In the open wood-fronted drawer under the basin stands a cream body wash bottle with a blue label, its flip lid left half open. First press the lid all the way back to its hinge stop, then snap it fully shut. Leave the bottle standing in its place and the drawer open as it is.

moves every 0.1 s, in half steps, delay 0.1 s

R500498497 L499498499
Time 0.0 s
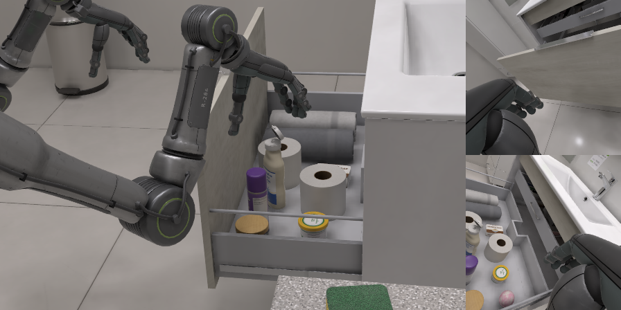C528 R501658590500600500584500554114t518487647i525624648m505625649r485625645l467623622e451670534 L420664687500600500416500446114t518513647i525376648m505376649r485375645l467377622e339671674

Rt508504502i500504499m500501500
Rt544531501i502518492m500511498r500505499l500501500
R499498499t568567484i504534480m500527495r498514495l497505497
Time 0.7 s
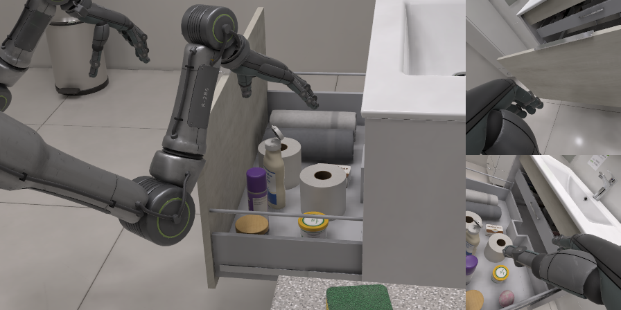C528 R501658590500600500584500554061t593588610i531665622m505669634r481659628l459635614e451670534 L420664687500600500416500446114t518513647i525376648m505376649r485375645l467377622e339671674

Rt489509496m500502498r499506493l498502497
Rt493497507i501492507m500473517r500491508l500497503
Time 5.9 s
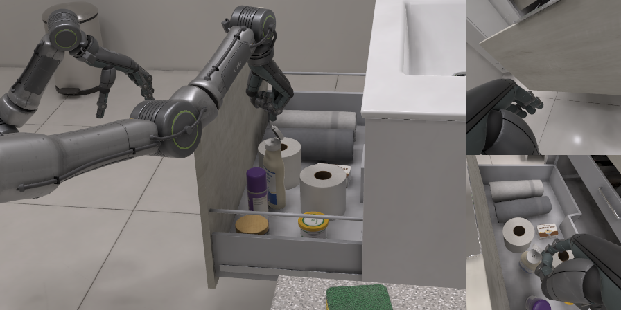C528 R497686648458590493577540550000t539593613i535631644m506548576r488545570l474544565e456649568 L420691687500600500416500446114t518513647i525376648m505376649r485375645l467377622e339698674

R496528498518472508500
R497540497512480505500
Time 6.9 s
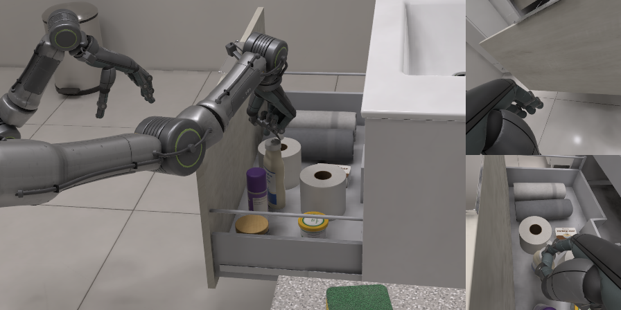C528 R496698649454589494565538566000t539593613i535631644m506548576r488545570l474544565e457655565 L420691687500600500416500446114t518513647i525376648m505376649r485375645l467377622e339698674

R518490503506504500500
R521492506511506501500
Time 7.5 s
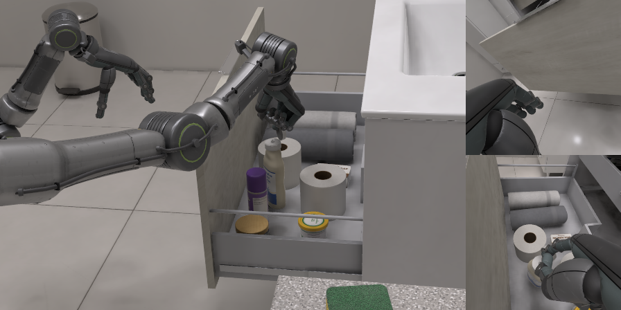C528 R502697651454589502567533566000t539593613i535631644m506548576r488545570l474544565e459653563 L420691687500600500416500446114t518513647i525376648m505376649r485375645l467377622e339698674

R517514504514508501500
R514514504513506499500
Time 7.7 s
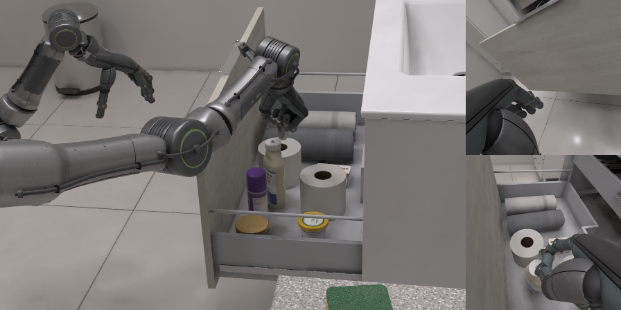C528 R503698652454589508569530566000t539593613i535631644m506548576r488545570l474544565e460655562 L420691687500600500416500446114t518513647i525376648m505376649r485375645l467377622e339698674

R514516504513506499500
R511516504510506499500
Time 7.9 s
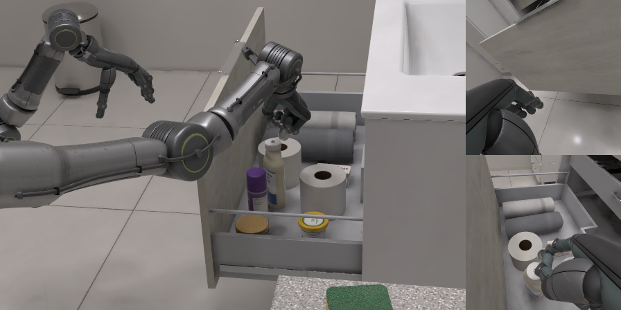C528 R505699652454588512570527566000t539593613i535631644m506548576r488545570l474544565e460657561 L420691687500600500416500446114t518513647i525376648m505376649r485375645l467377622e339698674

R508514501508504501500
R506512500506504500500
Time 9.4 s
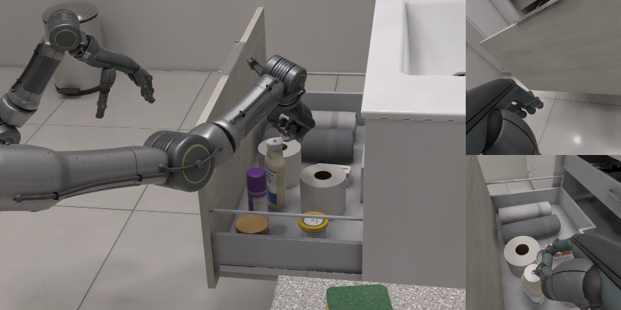C528 R507703653455587519572523565000t539593613i534631644m506548576r488545570l474544565e460661559 L420691687500600500416500446114t518513647i525376648m505376649r485375645l467377622e339698674

R503480497
R510478502507504499500
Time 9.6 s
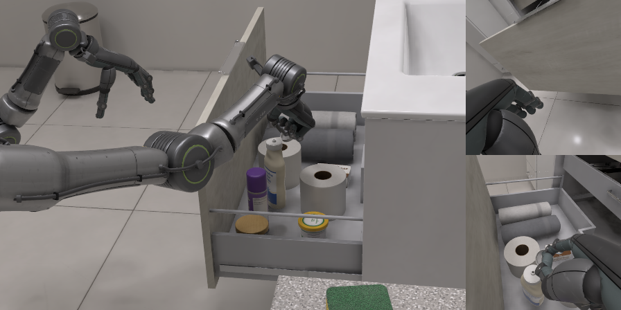C528 R507702653455587520573523565000t539593613i534631644m506548576r488545570l474544565e460661559 L420691687500600500416500446114t518513647i525376648m505376649r485375645l467377622e339698674

R517484504513506499500
R522500507518508500500
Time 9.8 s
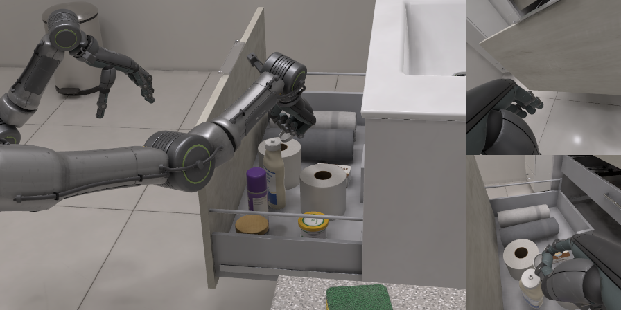C528 R508700654456587522573521565000t539593613i534631644m506548576r488545570l474544565e461661558 L420691687500600500416500446114t518513647i525376648m505376649r485375645l467377622e339698674

R524514509518508500500
R521526508513506499500
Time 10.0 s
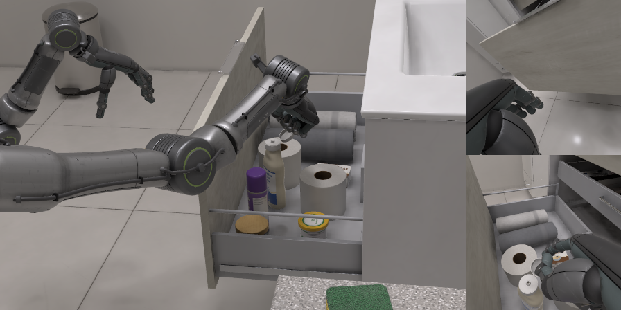C528 R511701655456586528575518564000t539593613i534631644m506548576r488545570l474544565e461661557 L420691687500600500416500446114t518513647i525376648m505376649r485375645l467377622e339698674

R515534505508504501500
R506540500
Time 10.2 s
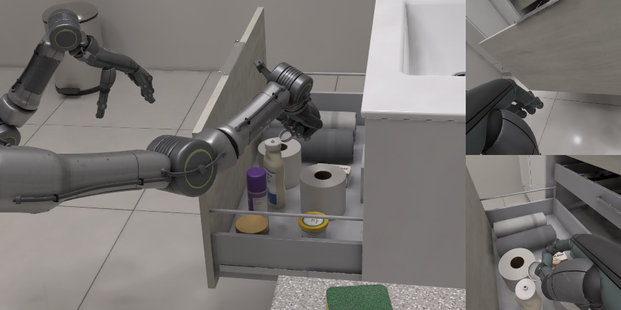C528 R513703656457585531576515563000t539593613i534631644m506548576r488545570l474544565e462662557 L420691687500600500416500446114t518513647i525376648m505376649r485375645l467377622e339698674

R499542496
R492530494499500499500
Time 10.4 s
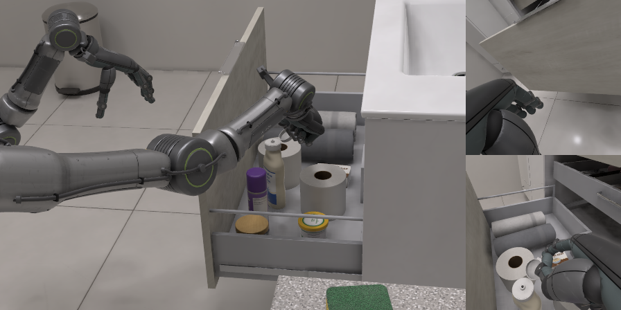C528 R513707657457584532576515563000t539593613i534631644m506548576r488545570l474544565e462661557 L420691687500600500416500446114t518513647i525376648m505376649r485375645l467377622e339698674

R488516492
R486500493494498500500
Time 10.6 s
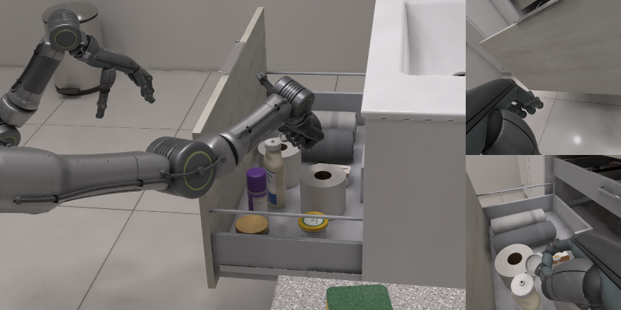C528 R513710656457584532576515563000t539593613i534631644m506548576r488545570l474544565e461663557 L420691687500600500416500446114t518513647i525376648m505376649r485375645l467377622e339698674

R488490492494498500500
R489478494494496500500
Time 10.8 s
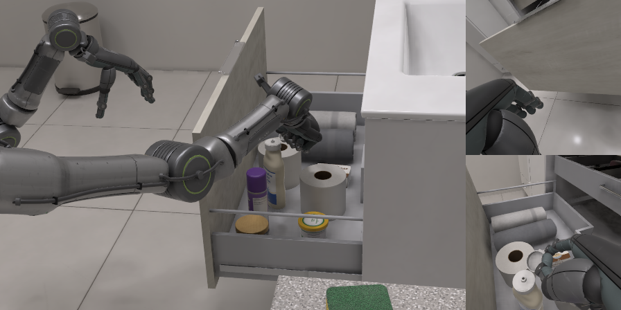C528 R512710656457585531576516563000t539593613i534631644m506548576r488545570l474544565e460664556 L420691687500600500416500446114t518513647i525376648m505376649r485375645l467377622e339698674

R489474491494496500500
R489470494493496501500
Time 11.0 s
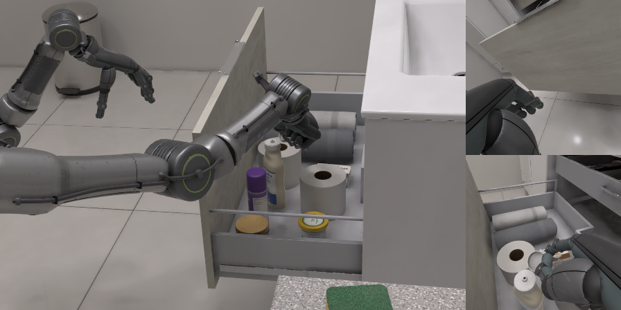C528 R511709655457585529575517564000t539593613i534631644m506548576r488545570l474544565e460664557 L420691687500600500416500446114t518513647i525376648m505376649r485375645l467377622e339698674

R488470492493496501500
R486470491490496501500
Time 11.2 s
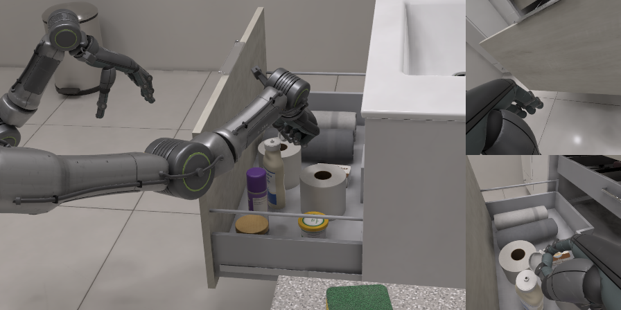C528 R510706655456586526575518564000t539593613i534631644m506548576r488545570l474544565e460663557 L420691687500600500416500446114t518513647i525376648m505376649r485375645l467377622e339698674

R485472489490496501500
R484472490490494501500
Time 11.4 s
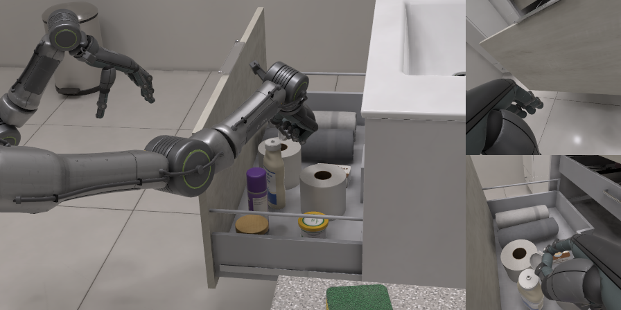C528 R509704654456587524574520564000t539593613i534631644m506548576r488545570l474544565e460662557 L420691687500600500416500446114t518513647i525376648m505376649r485375645l467377622e339698674

R482474492490494501500
R482474492489494499500
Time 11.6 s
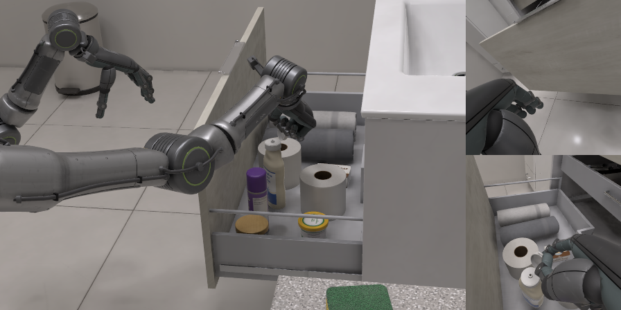C528 R508702653455587520573523565000t539593613i534631644m506548576r488545570l474544565e460661558 L420691687500600500416500446114t518513647i525376648m505376649r485375645l467377622e339698674

R481476490487494501500
R479480489487492501500
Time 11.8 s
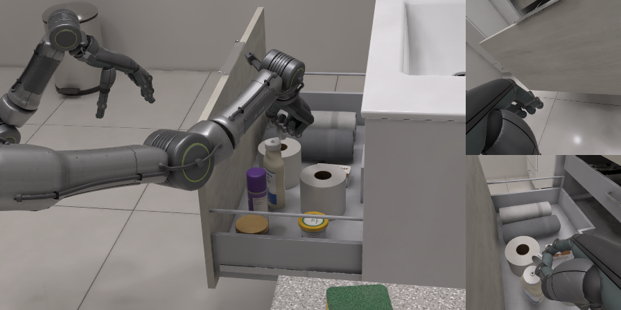C528 R506700653455588517572524565000t539593613i534631644m506548576r488545570l474544565e460660559 L420691687500600500416500446114t518513647i525376648m505376649r485375645l467377622e339698674

R478484490487492501500
R478488490484492500500
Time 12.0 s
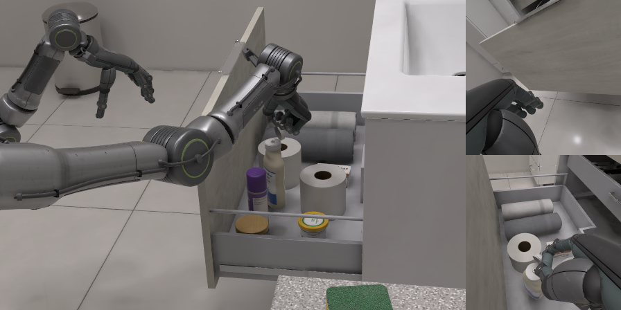C528 R505699652454588512570527566000t539593613i534631644m506548576r488545570l474544565e460659560 L420691687500600500416500446114t518513647i525376648m505376649r485375645l467377622e339698674

R478490490484492500500
R478496490484492500500
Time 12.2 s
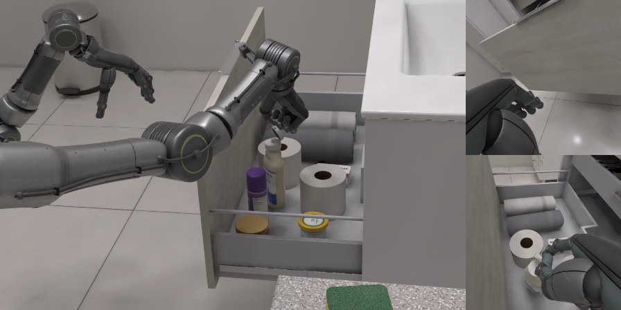C528 R503698651454589508569530566000t539593613i534631644m506548576r488545570l474544565e460657561 L420691687500600500416500446114t518513647i525376648m505376649r485375645l467377622e339698674

R478500490487492501500
R481504490487494501500
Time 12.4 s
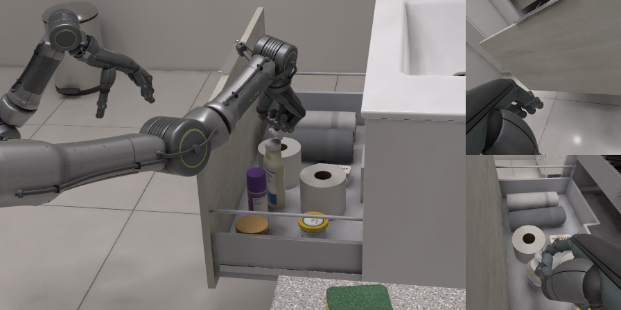C528 R501698650454589502567534566000t539593613i534631644m506548576r488545570l474544565e459655563 L420691687500600500416500446114t518513647i525376648m505376649r485375645l467377622e339698674

R482506492489494499500
R486508493492496499500
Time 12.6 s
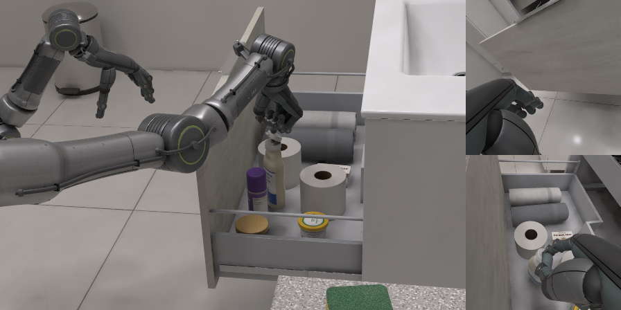C528 R499698649454589498566536566000t539593613i534631644m506548576r488545570l474544565e459654564 L420691687500600500416500446114t518513647i525376648m505376649r485375645l467377622e339698674

R488510495494496500500
R492510494
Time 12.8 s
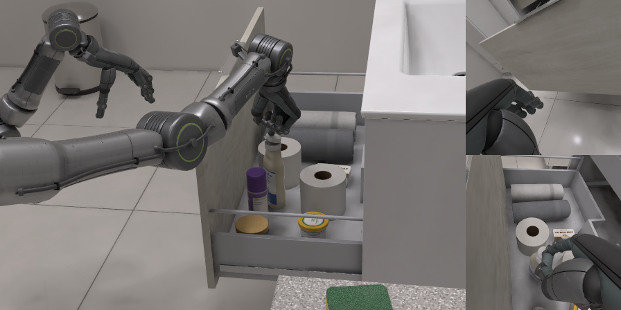C528 R498699649454589495565538566000t539593613i534631644m506548576r488545570l474544565e458653565 L420691687500600500416500446114t518513647i525376648m505376649r485375645l467377622e339698674

R492510494
R492512491
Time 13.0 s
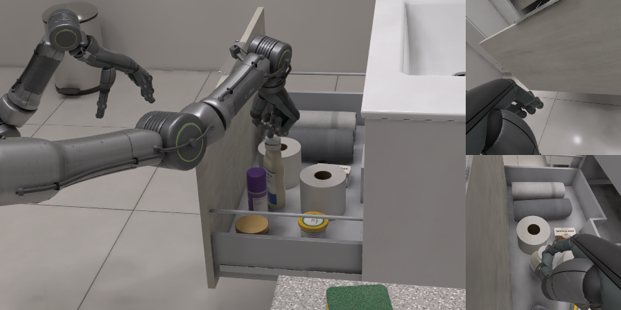C528 R498700649454589494565538566000t539593613i534631644m506548576r488545570l474544565e457653565 L420691687500600500416500446114t518513647i525376648m505376649r485375645l467377622e339698674

R491518490
R489526488i500499500
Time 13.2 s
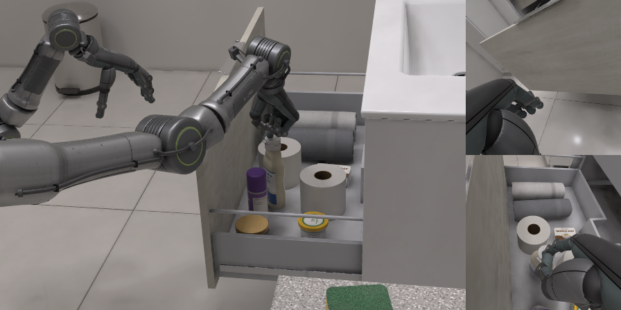C528 R498700648455589494565537566000t539593613i534632644m506548576r488545570l474544565e457655564 L420691687500600500416500446114t518513647i525376648m505376649r485375645l467377622e339697674

R488532489
R488534489i499498501
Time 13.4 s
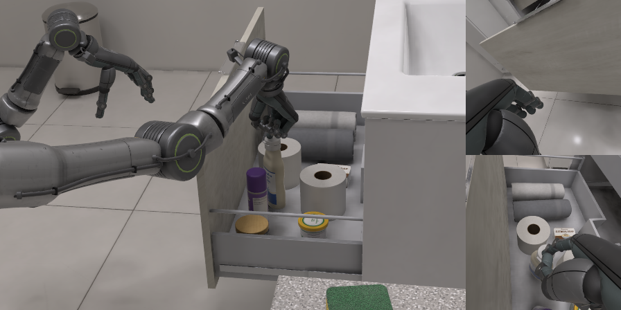C528 R497701648456590496565536567000t539593613i536632644m506548576r488545570l474544565e457658564 L420691687500600500416500446114t518513647i525376648m505376649r485375645l467377622e339698674

R489536488
hold
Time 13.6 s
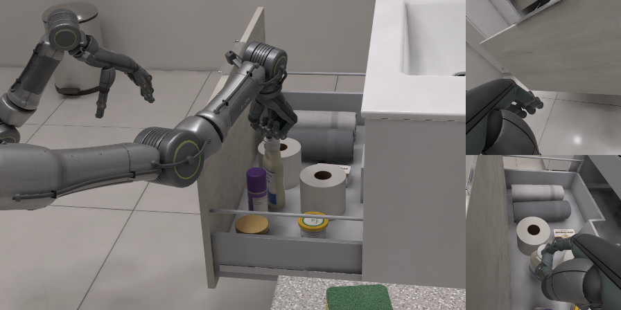C528 R497702648457590497566534567000t539593613i536632643m506548576r488545570l474544565e456661563 L420691687500600500416500446114t518513647i525376648m505376649r485375645l467377622e339698674

R491534490i496496502
hold
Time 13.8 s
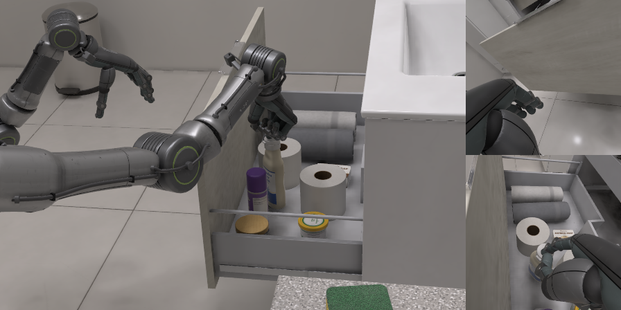C528 R497702648458591499567532568000t539593613i538633643m506548576r488545570l474544565e456663562 L420691687500600500416500446114t518513647i525376648m505376649r485375645l467377622e339698674

Ri494495503
Ri494495503
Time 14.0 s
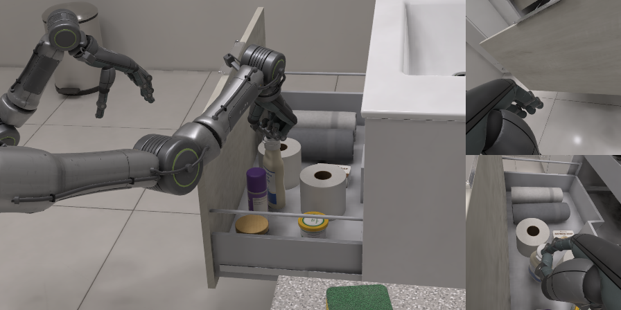C528 R497702648458591500567531568000t539593613i538633643m506548576r488545570l474544565e455664562 L420691687500600500416500446114t518513647i525376648m505376649r485375645l467377622e339698674

R491528492i493494503
R493520495i493494502
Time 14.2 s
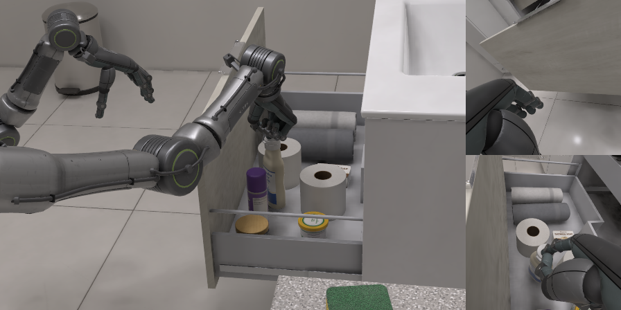C528 R497702648458591500567531568000t539593613i537633644m506548576r488545570l474544565e455664561 L420691687500600500416500446114t518513647i525376648m505376649r485375645l467377622e339698674

R496512498
R497508497
